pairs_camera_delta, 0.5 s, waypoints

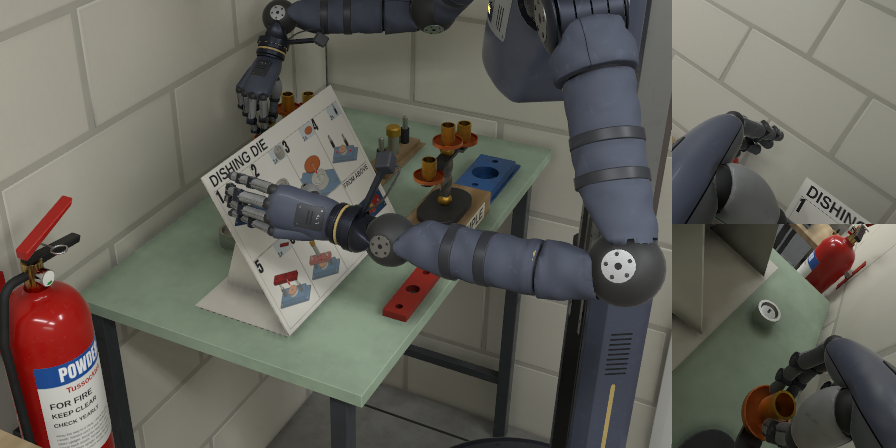R -141 -200 1987, 1 86 51, -42 47 -78, 22, tips 15 27 125, 24 64 126, 6 66 125, -10 40 66, -21 39 59. L -96 -58 1435, -42 -29 86, 89 8 46, 96, tips 15 12 123, 21 -106 124, 4 -106 125, -13 -107 122, -28 -104 102. Base. Camera 989, -2 -86 -51

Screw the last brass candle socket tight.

R: position x=+0 y=+1 z=+0 rotation rx=+0.6 ry=+33.1 rz=+19.4 grip=-18 thumb thumb_x=+1 thumb_y=+13 thumb_z=-3 index index_x=-1 index_y=-6 index_z=-1 middle middle_x=+0 middle_y=-4 middle_z=-1 ring ring_x=+0 ring_y=+0 ring_z=-3 little little_x=+0 little_y=+0 little_z=-3 | L: position x=+1 y=+0 z=+0 | base forward=+0 left=+0 turn_left=+0.0
